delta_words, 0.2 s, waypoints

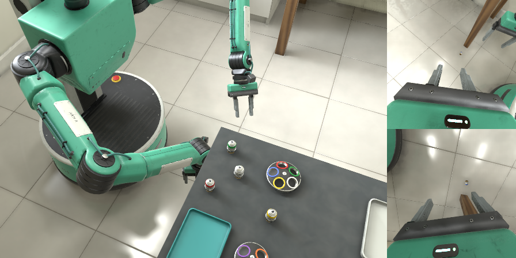R 23 1210 662, 3 100 2, 100 -3 -3, 99. L 199 1102 903, 10 75 -66, -99 0 -15, 45. Camera 1548, 0 80 60, 100 0 0

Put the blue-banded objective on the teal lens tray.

R left 1 down 14 L down 13 tipaway 0
